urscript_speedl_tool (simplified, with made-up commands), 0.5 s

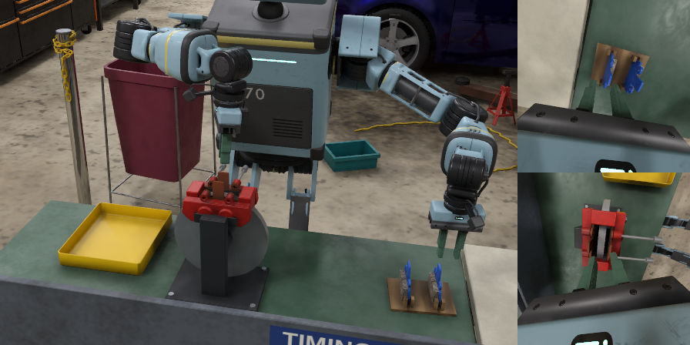R -64 596 1230, -7 100 -6, -15 5 99, 24. L 454 794 1154, -1 100 1, -100 -1 10, 26. Base. Camera 932, 1 46 89, 100 -2 0

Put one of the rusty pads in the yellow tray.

right: speedl(in_tool([0.026, -0.057, 0.040, -0.11, -0.11, 0.58]), a=5)
right: rq_move(198)
left: speedl(in_tool([0.000, 0.000, 0.000, 0.00, 0.00, 0.00]), a=5)
left: rq_move(194)
set_base([0.000, 0.000, 0.000])
